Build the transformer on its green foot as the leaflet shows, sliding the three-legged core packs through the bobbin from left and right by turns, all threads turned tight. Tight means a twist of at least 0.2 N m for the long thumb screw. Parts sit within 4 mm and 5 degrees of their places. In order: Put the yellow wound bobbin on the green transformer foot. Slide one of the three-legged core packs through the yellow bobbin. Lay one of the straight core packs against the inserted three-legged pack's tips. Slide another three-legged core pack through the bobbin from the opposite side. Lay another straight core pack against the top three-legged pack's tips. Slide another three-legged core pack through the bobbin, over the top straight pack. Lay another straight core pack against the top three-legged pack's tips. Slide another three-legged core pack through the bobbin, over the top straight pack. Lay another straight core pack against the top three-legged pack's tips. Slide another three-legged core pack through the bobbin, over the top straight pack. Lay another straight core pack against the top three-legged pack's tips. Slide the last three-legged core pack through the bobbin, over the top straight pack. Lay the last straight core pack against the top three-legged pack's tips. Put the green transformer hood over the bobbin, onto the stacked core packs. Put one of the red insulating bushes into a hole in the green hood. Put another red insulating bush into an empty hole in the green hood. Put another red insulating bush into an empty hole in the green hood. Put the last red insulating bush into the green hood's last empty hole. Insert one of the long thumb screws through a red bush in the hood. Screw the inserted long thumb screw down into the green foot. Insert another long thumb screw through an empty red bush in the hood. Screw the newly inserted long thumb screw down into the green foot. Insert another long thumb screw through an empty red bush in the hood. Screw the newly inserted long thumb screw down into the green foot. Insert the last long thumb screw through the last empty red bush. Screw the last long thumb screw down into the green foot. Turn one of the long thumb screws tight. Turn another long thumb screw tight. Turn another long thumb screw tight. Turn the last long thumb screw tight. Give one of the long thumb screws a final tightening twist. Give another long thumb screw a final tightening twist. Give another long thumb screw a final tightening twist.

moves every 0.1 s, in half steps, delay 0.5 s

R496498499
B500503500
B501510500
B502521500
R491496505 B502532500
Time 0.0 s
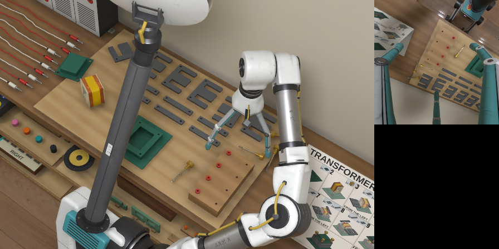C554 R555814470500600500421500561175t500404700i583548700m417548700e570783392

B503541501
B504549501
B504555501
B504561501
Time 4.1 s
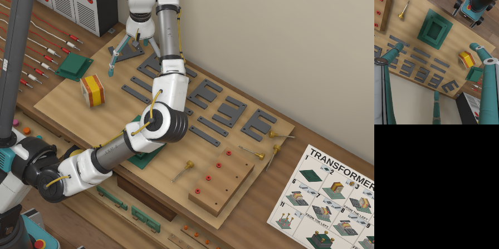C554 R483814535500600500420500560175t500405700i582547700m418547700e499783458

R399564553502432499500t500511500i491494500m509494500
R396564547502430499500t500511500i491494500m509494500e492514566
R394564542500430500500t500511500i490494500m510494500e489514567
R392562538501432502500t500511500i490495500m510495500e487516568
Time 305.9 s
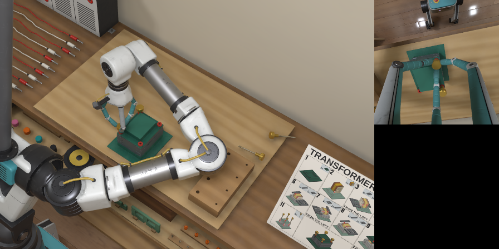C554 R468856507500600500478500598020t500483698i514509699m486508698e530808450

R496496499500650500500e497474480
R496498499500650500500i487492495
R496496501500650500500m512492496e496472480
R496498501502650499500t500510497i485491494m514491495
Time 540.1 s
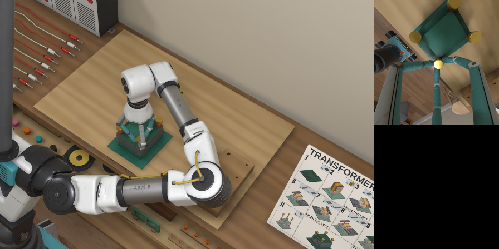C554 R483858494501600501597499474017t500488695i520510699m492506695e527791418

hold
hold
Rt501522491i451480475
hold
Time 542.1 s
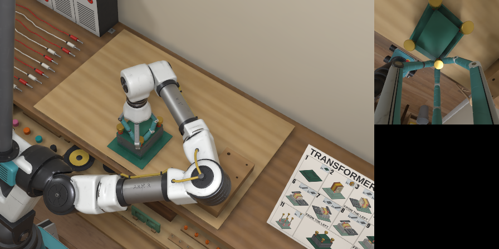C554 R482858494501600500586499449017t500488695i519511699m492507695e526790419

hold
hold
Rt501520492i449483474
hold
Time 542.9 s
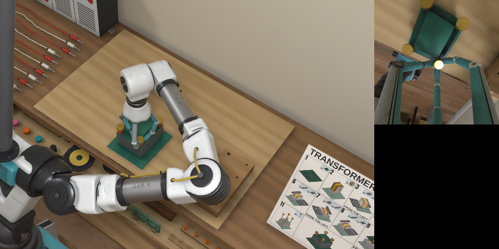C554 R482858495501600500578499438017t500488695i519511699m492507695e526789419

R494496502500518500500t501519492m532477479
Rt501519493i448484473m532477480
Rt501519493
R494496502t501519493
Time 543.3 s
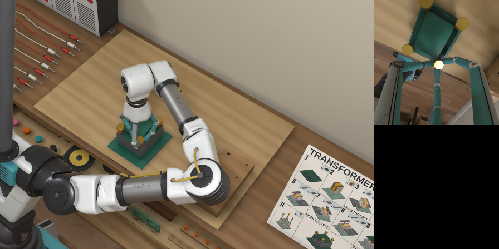C554 R482858495501600500577500436017t500488695i519511699m492507695e526789418

Rt501519493
Rt502519493
R494496502500504500500t502519493
R494496502500512500500t502519493
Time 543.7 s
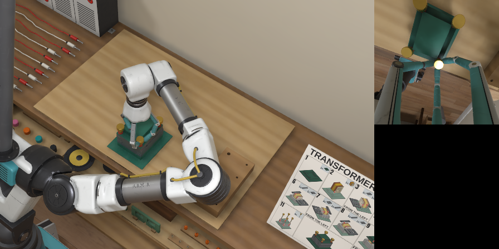C554 R482858495501600500572500430017t500488695i519511699m492507695e526789418

R495496504501522502500t502519493
R495496504501528502500t502519493i448485473
R495496504501528502500t502519493
R495496504500522500500t502519493
Rt502519493
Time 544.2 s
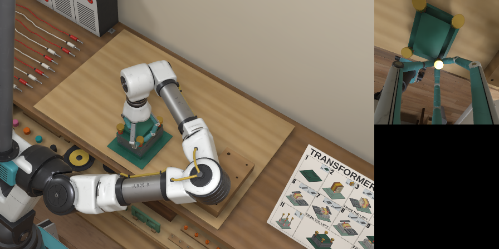C554 R482858495501600500571499430017t500488696i519511699m492507695e526788419

Rt502518493
Rt502518493i447485473
Rt502518493i447485472m532476479
Rt501514495i462483482m525481486
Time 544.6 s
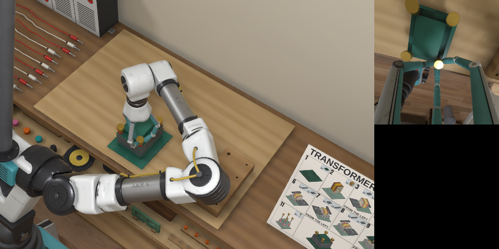C554 R482858495500600500560500420017t500488696i519511699m492507696e525787418

R496496501t500505498i485496495m509493496
R496496501501500502500t500499500i500501500m499500500
R498496501t500499500i500501500m499501500
Rt500498500i500501500m499500500
Rt500498500i500501500m499500500
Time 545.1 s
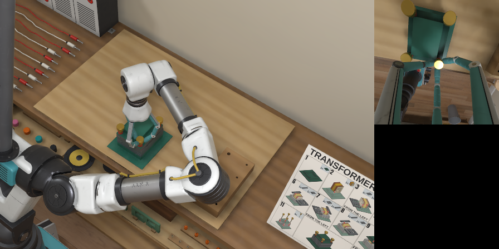C554 R482858495501600500558500418017t500488696i519511699m492507696e525787418

Rt500493501i504503500m493503501
Rt500490502i505504500m488506502
Rt500490502i504502500m489505502
Rt500493502i500499500m493502502
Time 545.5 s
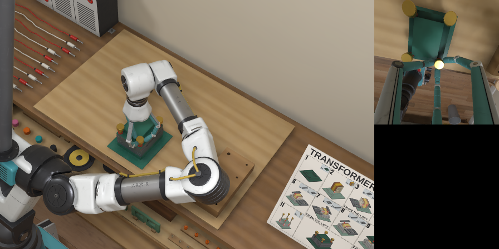C554 R482858495500600500558501419022t500486696i522512699m489509696e525788418

R497494499i498499500
R496478499500506500500t500498501i498499500m499500501
R491462503500516500500e496492501
R466460524500536500500e491472530
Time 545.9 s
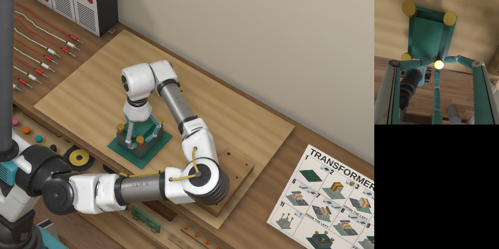C554 R482858495500600500558501418040t500476698i526516699m479514698e525788418

R439470546500554500500e483454563
R416484564500568500500e472438587
R410494566500572500500e465438592
R433502546500562500500
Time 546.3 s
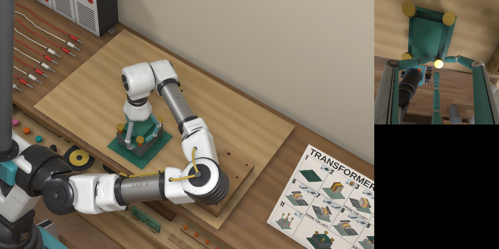C554 R482855495500600500555501416043t500472699i525514699m476514699e525787418

R463508523500548500500
R489508506501530502500
R497504499
hold
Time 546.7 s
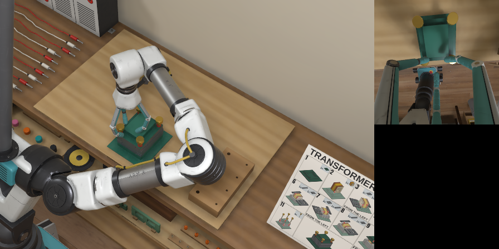C554 R470851504500600500522500402043t500472699i525514699m476514699e520776431

R497498499
hold
R498500501
R497508503
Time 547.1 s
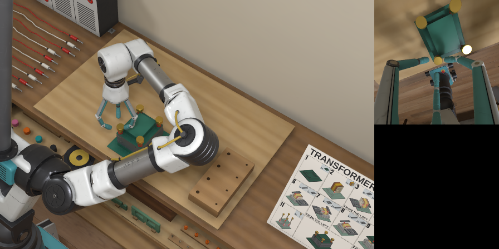C554 R466853507500600500500500400043t500472699i525514699m476514699e518773435

R497518503499500498500
R497526503
R496524501
R496516501
hold
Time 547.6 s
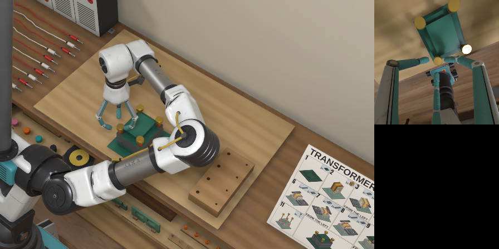C554 R466853507499600500500500400043t500472699i525514699m476514699e518773435

hold
Rt500502500i498499500m502499500
R497498499t500504500i496498500m504498500
Rt500504500
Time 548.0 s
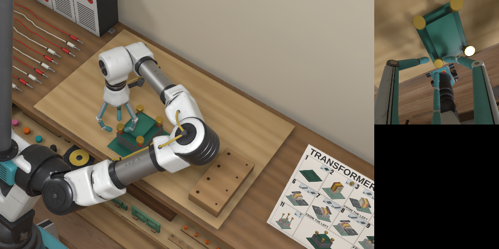C554 R466857508500600500499500400043t500472699i525514699m476514699e518774437

Rt500508498i490494497m511494497
Rt500520493i475485490m525485490
Rt500526490i466480485m532481485
Rt500492503i502501501m490506503
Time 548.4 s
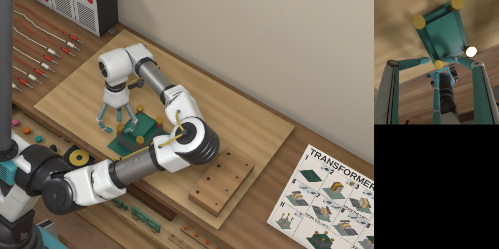C554 R466858508500600500500500400039t500474699i523513699m478513699e518774437

Rt500496503i496497500m500501502
Rt500512497i477487492m518491494
Rt500530488i460477480m537479481
Rt500531485i455474475m539478476
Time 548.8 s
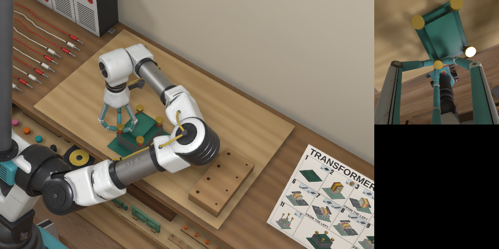C554 R466858508500600500499500400018t500486696i518510698m490505696e518774437

Rt500525489i458476478m535481480
Rt500525489i456475477m535481480
Rt500527488i454473474m537480478
hold
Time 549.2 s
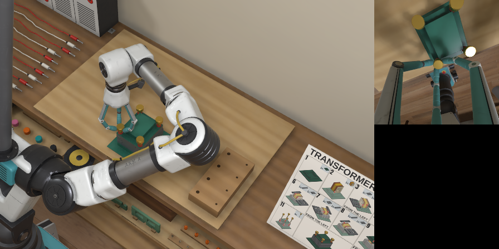C554 R466858508500600500500500400017t500487697i518511699m490505697e518774437

Rm538481478
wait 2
R498496501502510499500
R499496503502520499500e504506494
R499496503502526499500
R501496504500528500500i454475475m538481478
R501496502500520500500
hold
